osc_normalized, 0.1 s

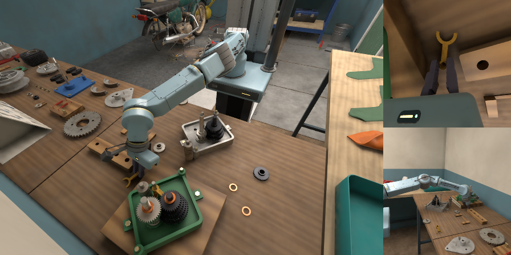R 834 -45 24, 40 2 -92, -14 -99 -8, 16. Base. Camera 1006 273 538, -60 -35 -72, -48 88 -3

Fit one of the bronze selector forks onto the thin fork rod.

[-0.019, 0.011, 0.094, 0.000, 0.000, 0.014, 1.00, 0.000, 0.000, 0.000]
